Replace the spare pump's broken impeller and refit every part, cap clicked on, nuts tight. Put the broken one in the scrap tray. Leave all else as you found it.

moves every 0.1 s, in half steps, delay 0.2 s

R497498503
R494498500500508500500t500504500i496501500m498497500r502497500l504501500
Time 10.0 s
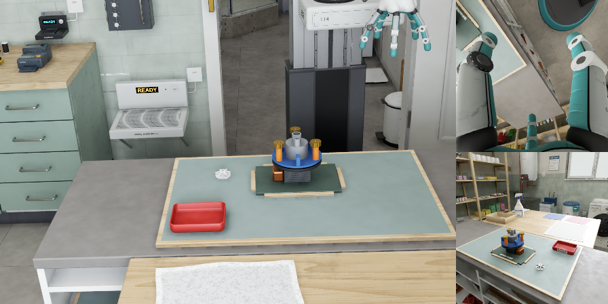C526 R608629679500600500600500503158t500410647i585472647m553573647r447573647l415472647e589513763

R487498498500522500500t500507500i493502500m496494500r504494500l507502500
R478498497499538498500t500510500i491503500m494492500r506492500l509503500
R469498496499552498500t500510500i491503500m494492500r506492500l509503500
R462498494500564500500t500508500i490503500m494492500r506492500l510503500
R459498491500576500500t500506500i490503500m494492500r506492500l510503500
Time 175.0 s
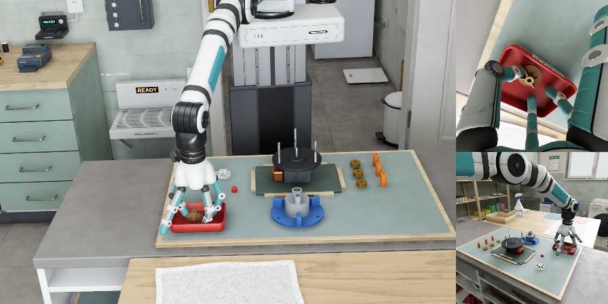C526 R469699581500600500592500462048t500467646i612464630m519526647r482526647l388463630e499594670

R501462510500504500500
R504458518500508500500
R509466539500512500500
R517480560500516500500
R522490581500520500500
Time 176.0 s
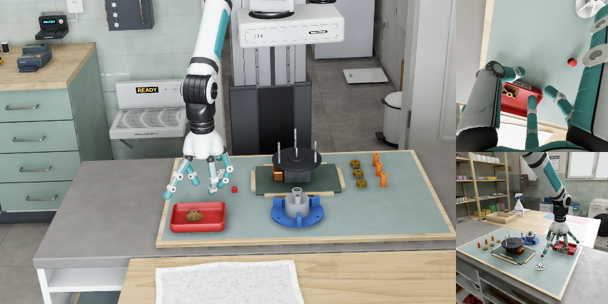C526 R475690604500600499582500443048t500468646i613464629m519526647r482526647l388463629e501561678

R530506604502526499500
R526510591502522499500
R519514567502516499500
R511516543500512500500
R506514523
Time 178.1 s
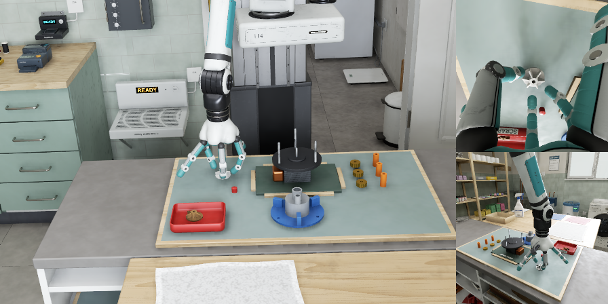C526 R483698636500600500566500425048t500468646i613464629m519526647r482526647l388463629e502547685

hold
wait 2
R499498503t500503500m497497500r502497500
Rt500504500m497496500r503496500
Rt500504500m497495500r503496500
Rt500504500m497495500r503496500
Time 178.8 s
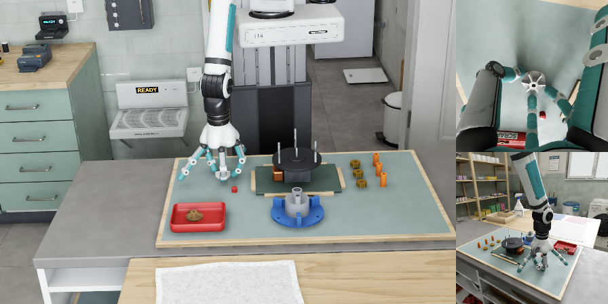C526 R483700636500600500566500425046t500468646i613464629m518525647r482525647l388463629e501549684

Rt500504500m497495500r503496500
Rt500504500m496495499r503496500
Rt500504500m496495499r503496500
Rt500504501m496495500r503496500
Rt500504500r503495500
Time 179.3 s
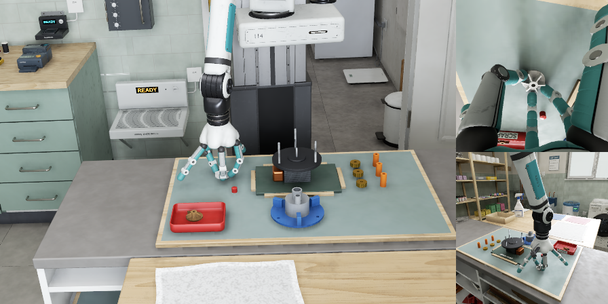C526 R483700636500600500566500425031t500475646i613464629m514518647r486519647l388463629e501549684

Rt500499500m500500499r503495500
Rt500499499r503495500
Rr504495500
Rr504495500
Rt500501500r501498499
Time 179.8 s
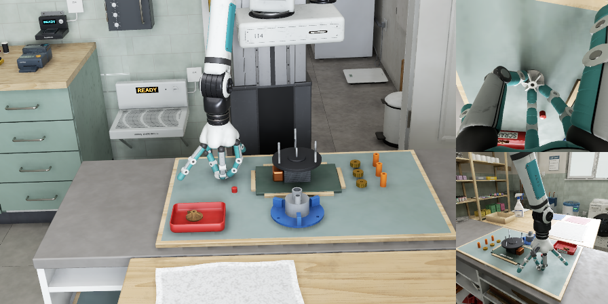C526 R483700636500600500566500425024t500476647i613464629m512517647r491513647l388463629e501549684

Rt500505498i499500501m498498499r502497497l501500501
Rt500508496i495501504m497495497r504494495l505502505
Rt500510495i494502505m496494497r505492495l506502505
Ri494502505r505492495l506502505
R501492502i494502505l506502505
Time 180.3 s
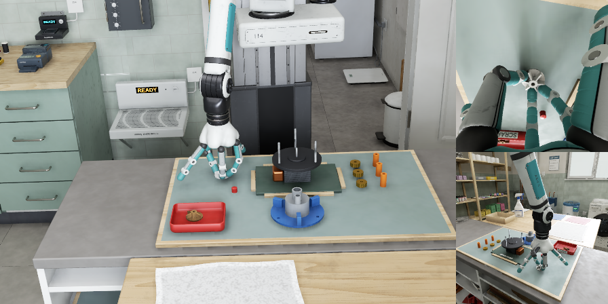C526 R483700636500600500566500425022t500476647i612464630m511516646r492512647l388463630e501549684

R501478502500498500500i494502505l506502505
R503456501500496500500i494502504l506502505
R505436502500494500500i494502504
R515416499500492500500i494502504
R530400494500490500500i493502504
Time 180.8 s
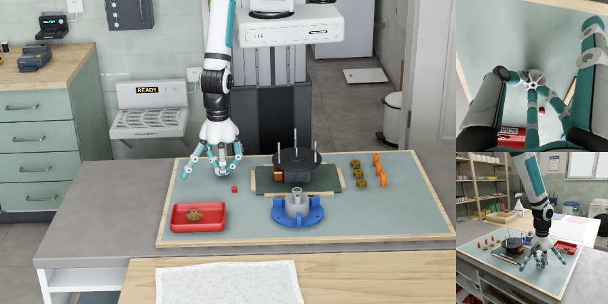C526 R483696636500600500567500425019t500477646i602467638m509512644r492512647l398467639e502546686

R548396487500490500500
R571404484502490499500
R591424481502488499500i496502502
R607446477500488500500
R614466475499488498500
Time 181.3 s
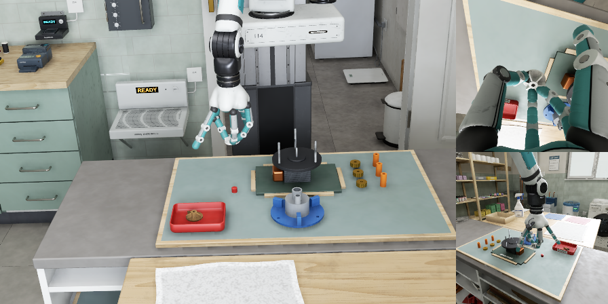C526 R494671633500600500573500431019t500477646i593469643m509512644r492512647l400467640e512531697

R617482472499488498500
R610496474501490497500
R594508478499492498500
R567520485499494498500
R536530494499496498500
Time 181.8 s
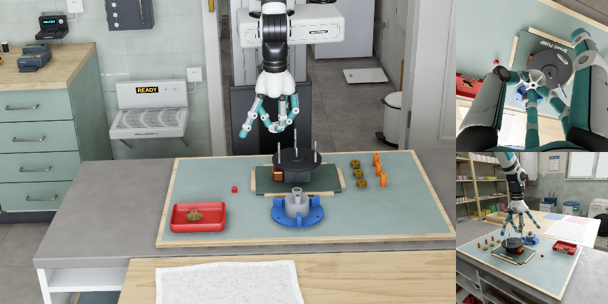C526 R523663626500600500580500439019t500477646i590471645m509512644r492512647l400467640e526528698

R515538499
R503538501500498500500
R498528501
R498512501
R497502503
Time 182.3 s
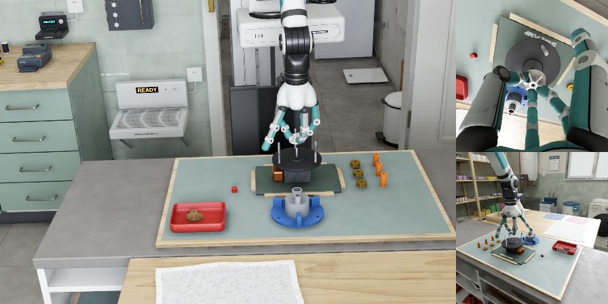C526 R534672624500600500582500442019t500477646i590471645m509512644r492512647l400467640e530533692

hold
hold
hold
hold
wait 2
R496502501
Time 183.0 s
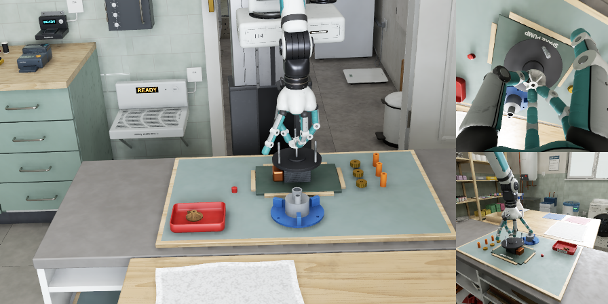C526 R533674624500600500582500443019t500477646i590471645m509512644r492512647l400467640e530534691

R496504499
R497504499
R497504499
R498506501
R498508501
R499508503
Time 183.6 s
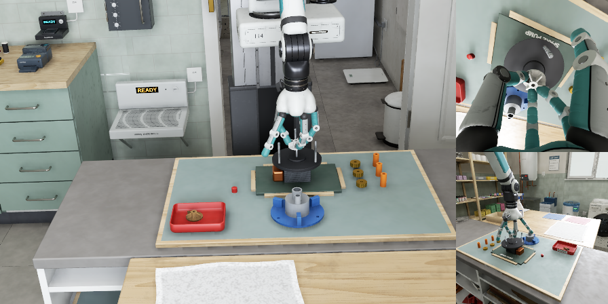C526 R533675623500600500582500443019t500477646i590471645m509512644r492512647l400467640e530535690

R499508503
hold
hold
hold
R499510503
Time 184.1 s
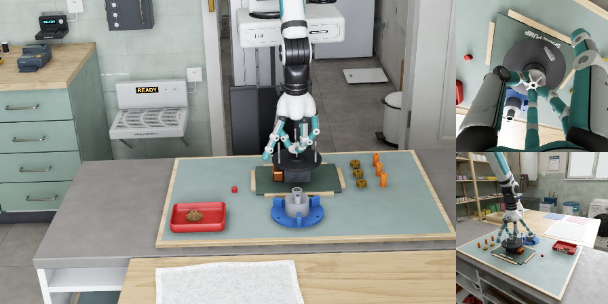C526 R533677623500600500582500443019t500477646i590471645m509512644r492513647l400467640e530537689

R499520503
R499520503
R499514503
R499512503
R499510503
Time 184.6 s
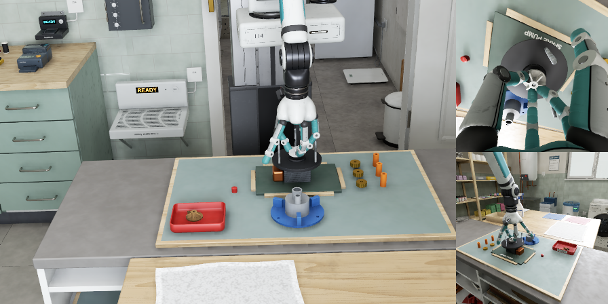C526 R533680623500600500582500442019t500477646i590471645m510512644r492512647l400467640e530538687

hold
hold
Ri499500500
Rt500504498i505498497m501502500r501497497l497499497
Rt500497500i515495491m505508502r494506499l495499496
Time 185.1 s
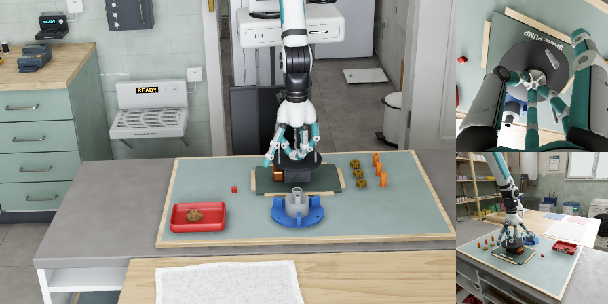C526 R533682623500600500582500443020t500477646i590471645m510512644r492512647l400467640e531539686

Rt500491500i517494489m508513502r490513499l489497491
Rt500490501m508512502r490513500l490497492
Rt500494501i510497492m508511502l492497493
Ri507498494m504505501
Rm501501500
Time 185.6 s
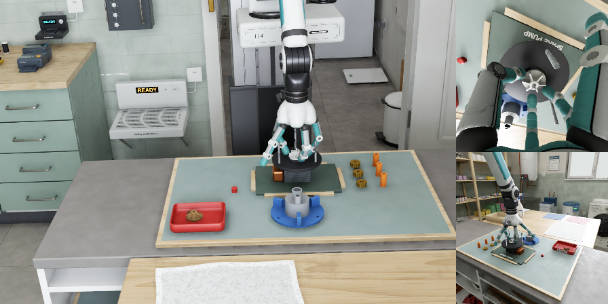C526 R533682623500600500582500443044t500469646i607465634m517524646r483523646l391465632e530540686

hold
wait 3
R499496503
R499484503
R496470501
R494452502499492498500
